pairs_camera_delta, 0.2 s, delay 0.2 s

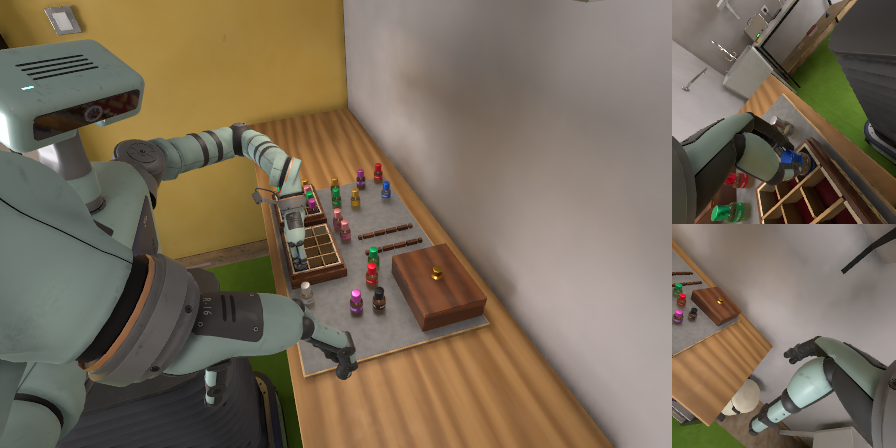R -45 119 278, 7 77 64, 96 -22 16, 81, tips 13 -10 103, 18 89 104, 3 90 105. L -91 78 851, 7 76 64, -26 -61 75, 16, tips 14 -24 104, 18 -52 105, 3 -53 105. Base. Camera 685, -7 -77 -64

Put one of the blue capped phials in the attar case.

R: position x=+0 y=+0 z=+0 | L: position x=+0 y=+0 z=+1 grip=-2 thumb thumb_x=+0 thumb_y=-1 thumb_z=+0 index index_x=+0 index_y=+1 index_z=+0 middle middle_x=+0 middle_y=+0 middle_z=+0 | base forward=+0 left=+0 turn_left=+0.0
